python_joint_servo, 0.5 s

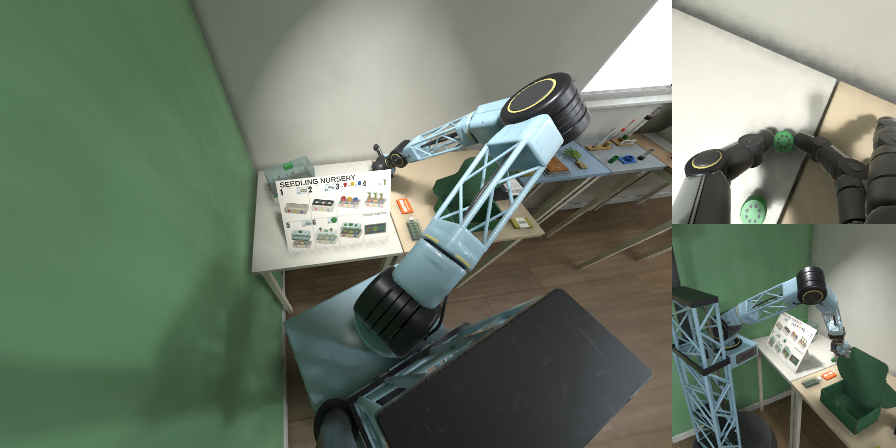R joints 74 58 45 108 105 -8 -74, 699 -389 29, 57 5 -82, 9 -100 0, 22, tips 0 -24 175, 30 113 167, 0 21 177, -30 115 165. Torso joints 503. Base. Camera 4 170 843, 51 -26 -82, -46 -89 0
arm.servo_j([1.288, 1.014, 0.786, 1.886, 1.825, -0.145, -1.299])
arm.gripper.move(0.022)
arm.move_thumb(0.000, -0.024, 0.175)
arm.move_index(0.030, 0.113, 0.167)
arm.move_middle(0.000, 0.021, 0.177)
arm.move_ring(-0.030, 0.115, 0.165)
torso.move(0.503)
base.move(0.000, 0.000, 0.000)

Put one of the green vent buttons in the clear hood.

arm.servo_j([1.374, 0.985, 0.962, 1.919, 1.910, -0.278, -1.382])
arm.gripper.move(0.007)
arm.move_thumb(0.000, -0.012, 0.171)
arm.move_index(0.030, 0.108, 0.170)
arm.move_middle(0.000, 0.003, 0.170)
arm.move_ring(-0.030, 0.099, 0.174)
